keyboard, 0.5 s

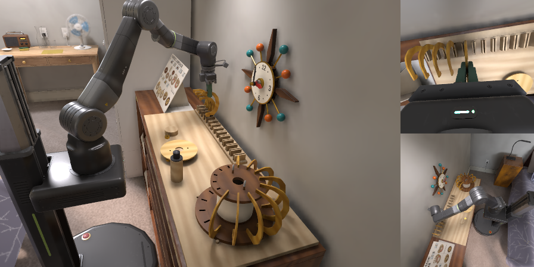R 64 460 1218, 10 100 2, 25 0 -97, 5. Base. Camera 655, 2 49 87, 100 -4 0

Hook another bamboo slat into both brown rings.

> a14 r6 s120 e31 x5
